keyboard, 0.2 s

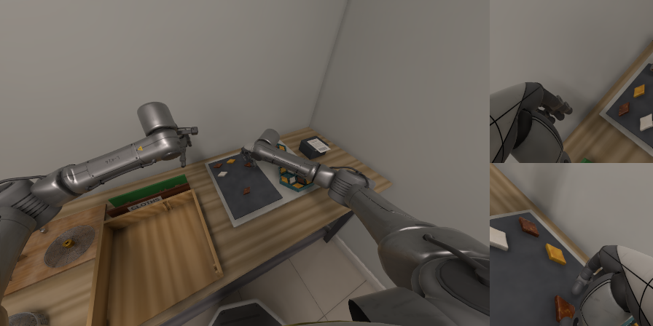R 20 613 641, 0 100 0, -65 0 76, 20, tips 16 25 122, 17 76 123, 7 47 80, -11 43 71. L -230 418 490, 0 100 0, 18 0 -98, 104, tips 9 10 133, 25 -112 135, 6 -113 135, -11 -113 131. Camera 657, 0 69 72, 100 0 0

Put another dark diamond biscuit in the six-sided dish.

R> d2 x1
